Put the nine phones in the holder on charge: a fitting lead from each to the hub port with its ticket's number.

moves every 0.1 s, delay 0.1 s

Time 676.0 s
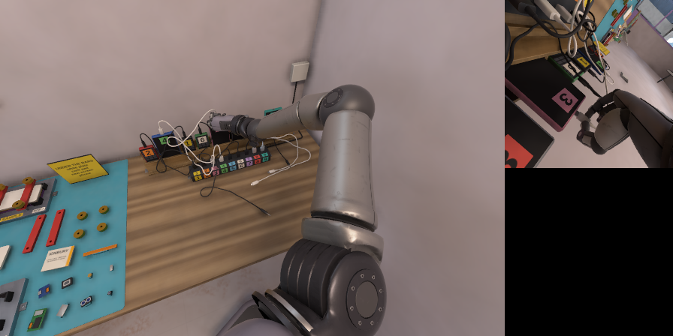C551 R467610400467517593406501466001t513529591i515546592m506538552r492536547e541552325 E455551

hold
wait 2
R500501500
hold
R500500499500500499500
R500499499501500498500
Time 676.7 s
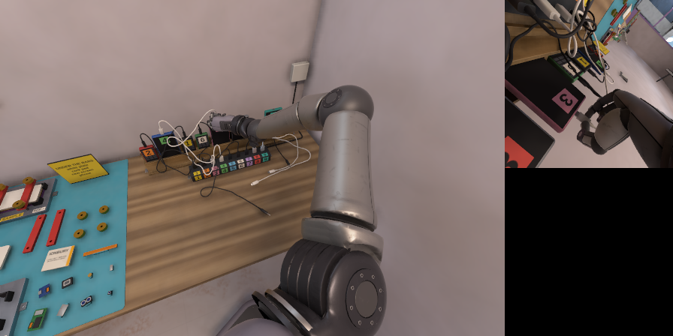C551 R467610400467517593406501466000t513529591i515546592m506538552r492536547e541552326 E455551

R500497499501500497500
hold
Ri506476480
Rt504522485i505479484r500500499
Rt504517489i504483488m500500499r500501498
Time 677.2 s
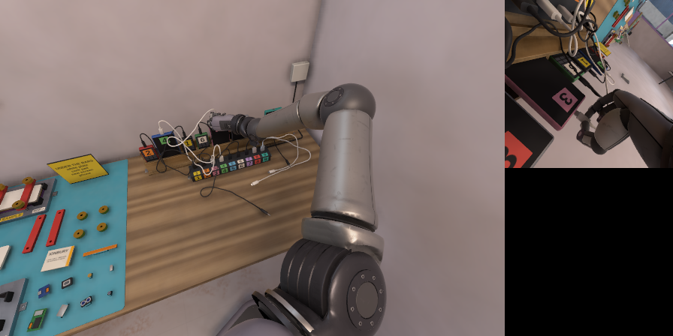C551 R467610400467517593406503466001t513529591i516546593m506538552r492536547e541551325 E455551

Rt503514492i503486491
Rr499500500
Rr500500501
hold
hold
R500498499499500501500
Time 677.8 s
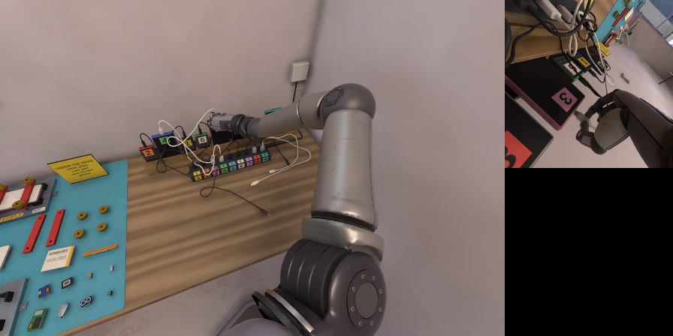C551 R467609400467517593406503466001t514528591i515546593m506538551r492537546e541551325 E455551

R500498499498500503500
R500498499497500504500
R500499499496500504500
hold
hold
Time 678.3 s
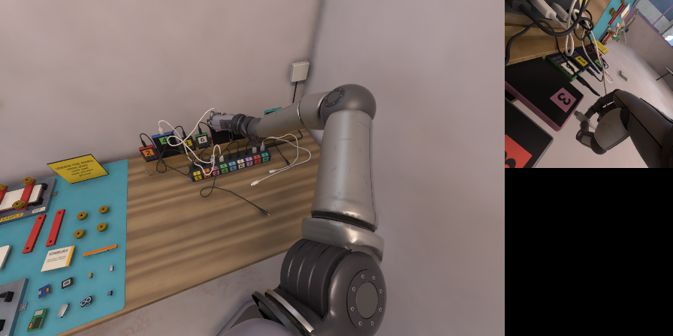C551 R467609400466520592406498466001t514528591i515546593m506538551r492537546e542551325 E455551

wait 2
R500500498
hold
R500501498
R500502499
R500502499
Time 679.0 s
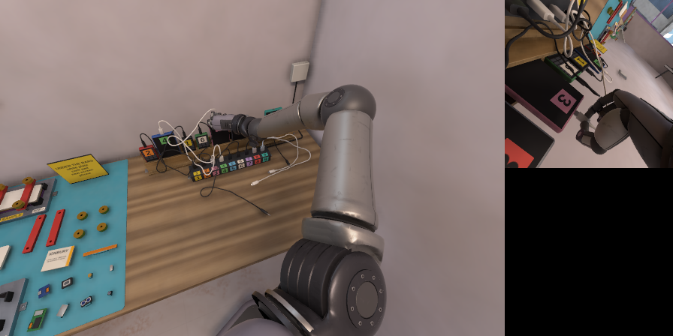C551 R467610400466520592406497466001t514529591i515546593m506538551r492537546e542551325 E455551

R500503499
Rt503517490i504484488m500500501r500499500
Rt503519488i504482486
Rt504521487i505480484
Rt505523484i506478481
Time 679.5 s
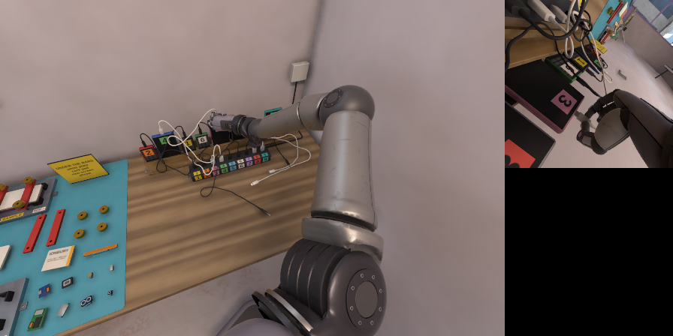C551 R467610400466520592406497466001t513529591i515546593m506538552r492536547e541552326 E455551

Rt505525482i506477479
Rt506526481i507476478
Ri506476478
hold
hold
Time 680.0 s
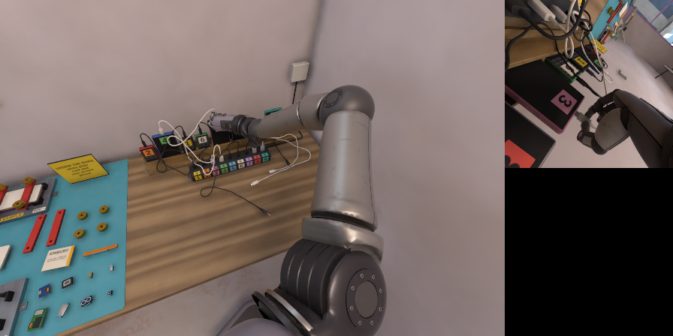C551 R467610400466520592406497466000t512529591i516546593m506538552r492536547e541552326 E455551

hold
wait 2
R500500499
R500498500
R499497500
R497496501t506524483i506477480
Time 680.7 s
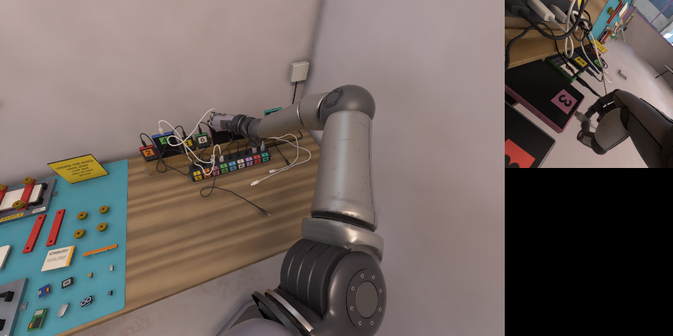C551 R467610400466520592406497466000t513529591i516546593m506538552r492536547e541551325 E455551

R497497500t505521486i505480484m500500499r500501499
Rt504517490i504484488
Rt503514492i503486490
hold
Rm500500501r500500501
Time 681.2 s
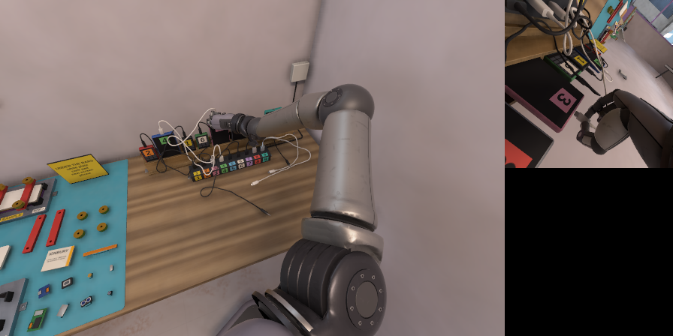C551 R467609400466520592406497466001t513528591i516546593m506538551r492537546e541551325 E455551

hold
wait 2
R499499499500500502500
R499499499499500503500
R500499499499500504500
R500499499499500504500
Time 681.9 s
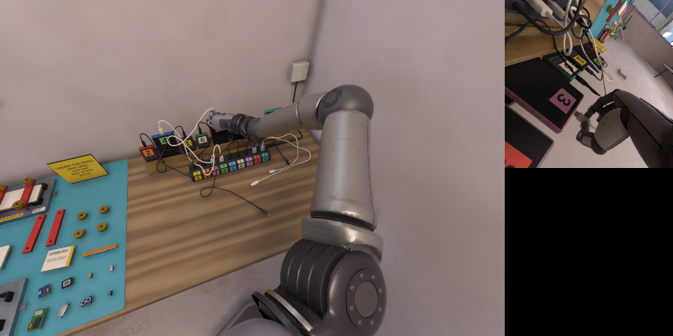C551 R466609400466520592406495466001t513528591i516546593m506538552r492537547e541552325 E455551

hold
hold
hold
hold
R500500499
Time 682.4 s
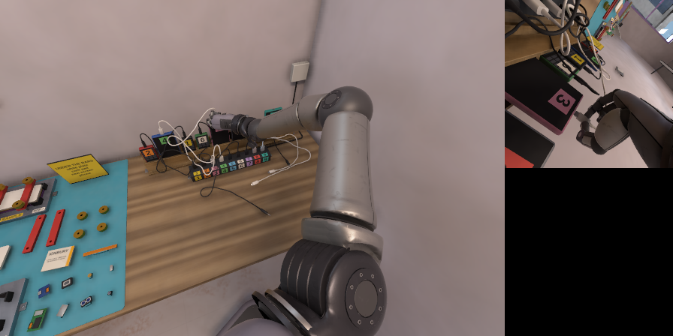C551 R466609400465520592406492466001t513528591i516546593m506538552r492537547e541552326 E455551

R500501499
R500502499
R499502499
R499503499
R499503499t504517491i503484488
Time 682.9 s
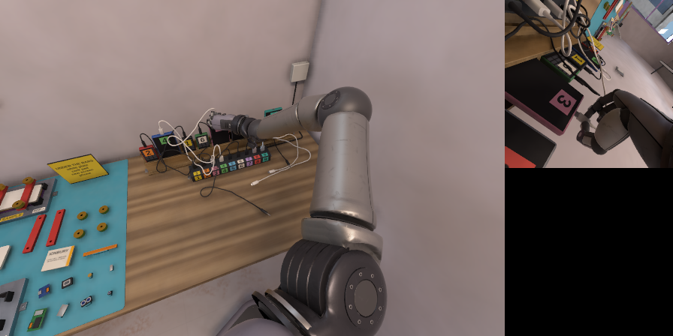C551 R466610400465519592406492466001t513528591i516546593m506538552r492537547e540553326 E455551

Rt505519489i504482486
Rt506521487i505480484
R500502499t506523484i505478481
Rt507525482i506477479
Rt507526481i507476478
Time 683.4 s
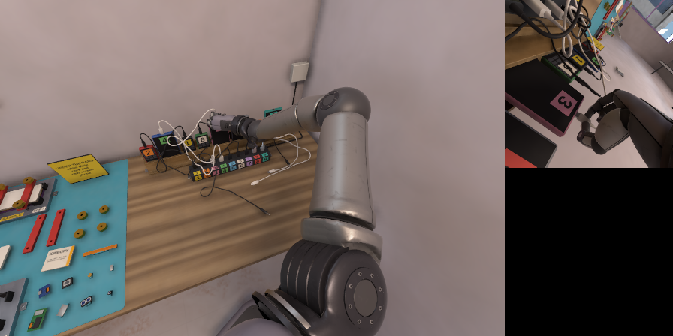C551 R466610400465519592406492466001t512529591i516546593m506538552r492537547e540553326 E455551

Ri506476478
hold
hold
hold
R500503500498500502500
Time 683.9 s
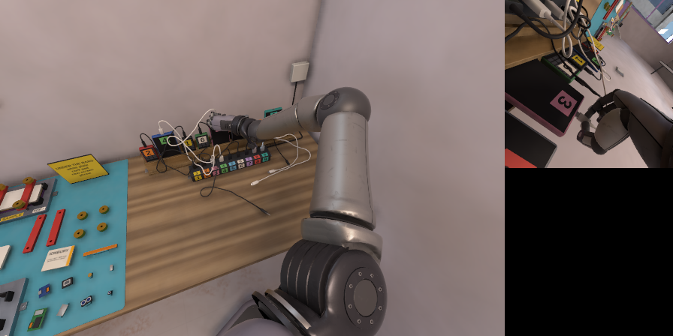C551 R466610400465519592406492466001t513529591i516546593m506538552r492537547e540553326 E455551

R500505500497500504500
R500507500496500505500
R500508499496500505500
R501508500496500505500
R501509500496500505500
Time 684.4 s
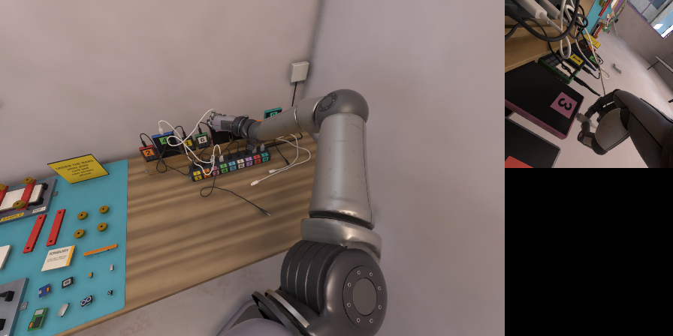C551 R466611400464520591407484466000t511529591i516546593m506538552r492537547e540555327 E455551

hold
hold
R500508500498501500500
hold
hold
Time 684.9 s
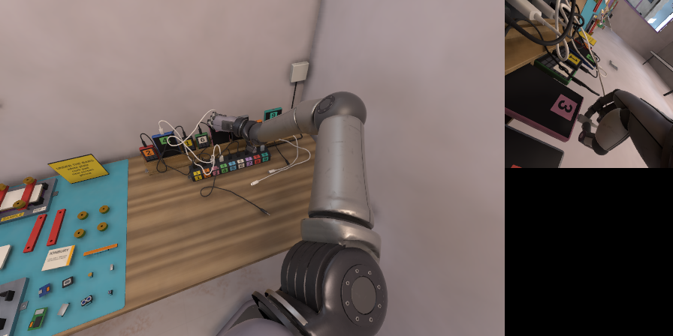C551 R466611401463521591408479467000t510529591i516546593m506538552r492537547e540556327 E455551

hold
hold
hold
R501509501498500502500
R501511501496500504500
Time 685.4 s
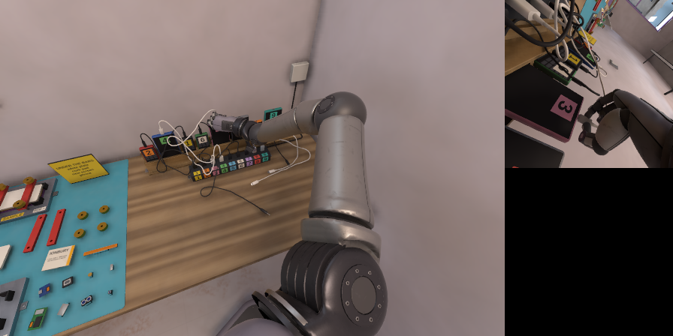C551 R466611401463521591408478468000t510529591i516546593m506538552r492537547e540556328 E455551

R501513501496500504500
R501514501497500503500
hold
hold
hold
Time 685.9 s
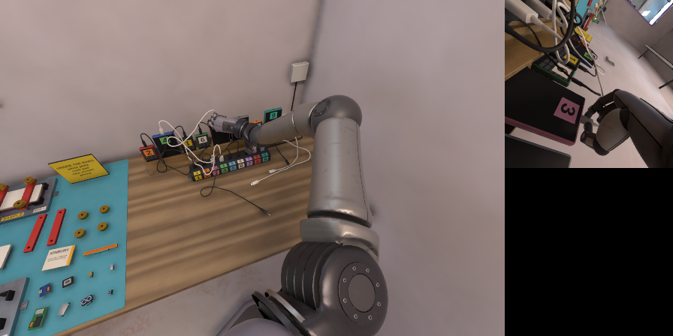C551 R466613401462521590410472468000t508531590i516546593m506538552r492537547e539558328 E455551

R500505500
R500500499e506498498
R500499499e507499498
R500498499t508519488i504481485
Rt502507497i501492496
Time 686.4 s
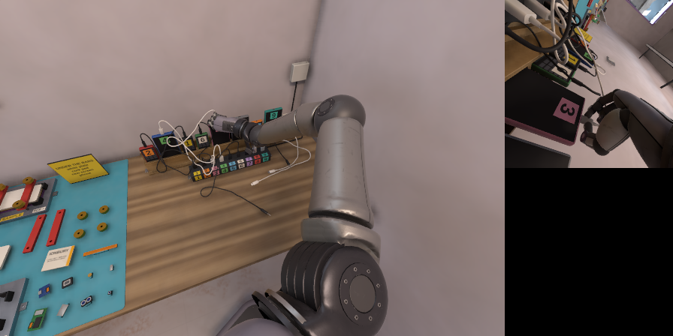C551 R467612400462523590409472469000t508531590i516546593m506538552r492537547e541557327 E455551

Rt500499500i500501500
Rt500498500i500502500
Rt500497499i500503499
Rt500496499i500503499
R499499499t503493500i499508499m500499504r500498504
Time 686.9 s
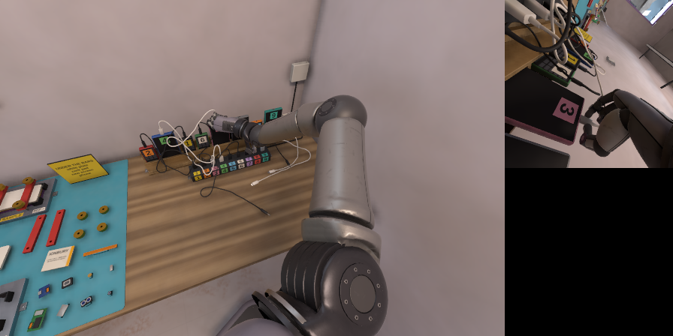C551 R467612400462523590409473469004t508527590i515549592m506538552r492537547e541557327 E455551

Rt505497500m500499505r500499504
Rt505499501i499504500m500500505r500499504
Rm500500505r500499504
R500499498t502500501i500499500m499500504r500499504
R501497493t501500500m499499504r500499504
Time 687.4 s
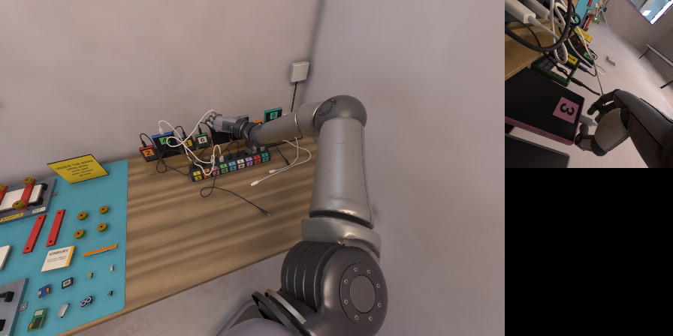C551 R466612400462523590409473469010t513524591i514556592m506537559r492535553e541557327 E455551

R504495487t501500500
R507491479m500500501
R509489474499499499500i500499499
R509488474496496495500t501503498i501496498r500500499
R507490477492492491500t500501500i500499500r500499500
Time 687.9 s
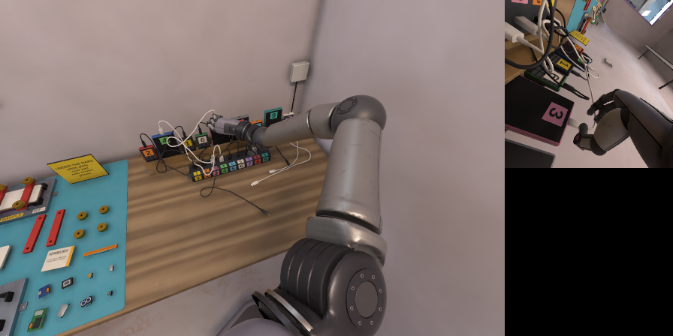C551 R469610393462524589409473468009t514524591i515555591m505537562r492534556e548556324 E455551

R507493480489489488500t501504499i501496499m500500499r500500499
R508495481488489487500t500500501i500501501m500500501r500500501
R509497480488489486500m500500501
R510497479488489486500
R511499477488489486500t500499500
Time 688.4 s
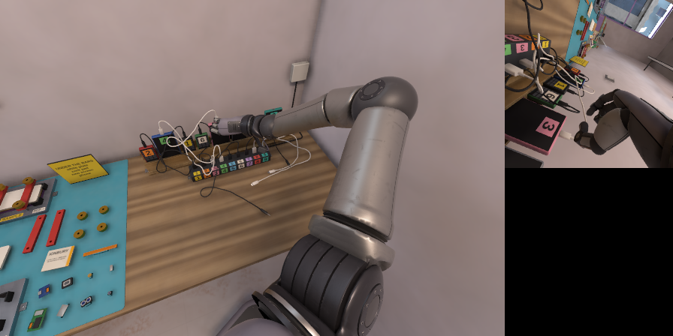C551 R473608383454547575412485456007t515525591i515554592m505537563r492534556e550541318 E455551

R512501476487489486500
R514503473487488486500r500500499
R515505471488488486500e474474490
R516508466489487486500e478480490
R518512462490487486500e482483491
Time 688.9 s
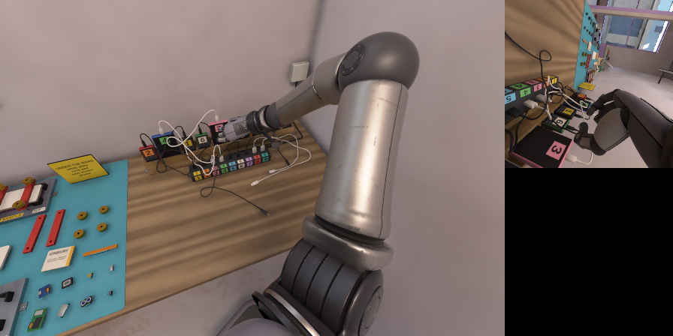C551 R479610370455569556419494442008t515525591i515554592m505537563r492534555e538527314 E455551

R521519454490486486500e485487492
R523524449491486487500
R521525454490487487500
R517522464489489486500
R511519475487492485500
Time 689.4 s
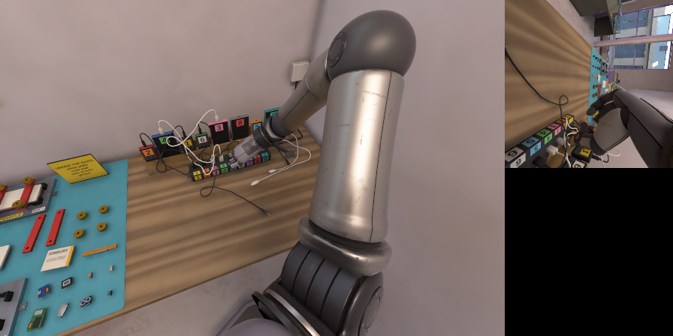C551 R488619352460583538430499429008t515525591i515554592m505537563r492534555e533522311 E455551

R507516482486495484500
R505513486486497484500
R504512487486498484500
R504511489486498484500e470510506
R504511489486498484500e471513506
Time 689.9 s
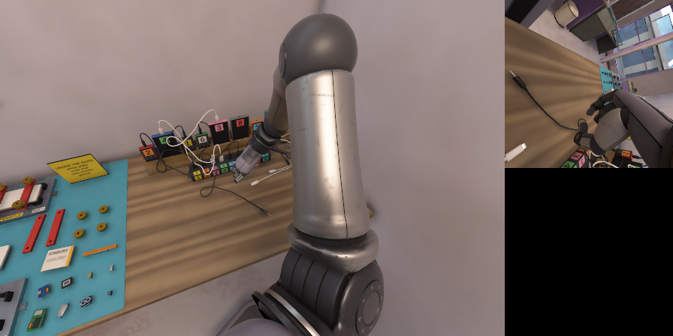C551 R492627343482597515435499424008t515525591i515554592m505537563r492534555e516524313 E455551

R504510491486498485500
R503509491486498485500
R502508493486498485500
R502507493486498484500
R501506494486498485500
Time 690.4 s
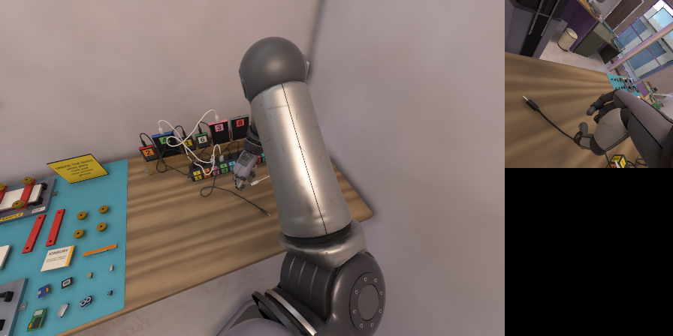C551 R495631339505600493437498422008t515525591i515554592m505537563r492534555e503532316 E455551

R501505495487498485500
R501504496487498486500
R501503497488498486500
R501503498488498486500e480527503
R500502498489498487500
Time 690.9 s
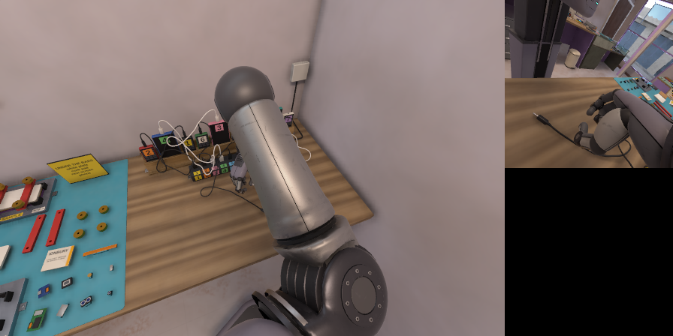C551 R496633337527593474439496421008t515525591i515554592m505537563r492534555e494542318 E455551

R500501498492499491500
hold
hold
hold
hold
